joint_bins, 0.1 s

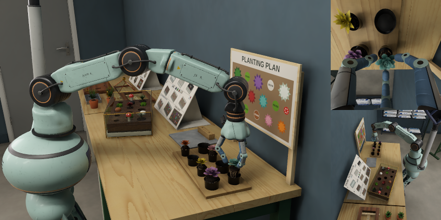R joints 34 63 45 3 68 -5, 568 -389 99, 1 0 -100, 87 -50 1, 46, tips 0 -30 146, 27 16 146, -28 16 146. Torso joints 317. Base. Camera 60 -1293 626, 27 91 -32, 95 -30 -4

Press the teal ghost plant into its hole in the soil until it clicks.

127 121 137 128 126 129 57 128 128 128 128 128 128 128 128 128 128 128 128 128
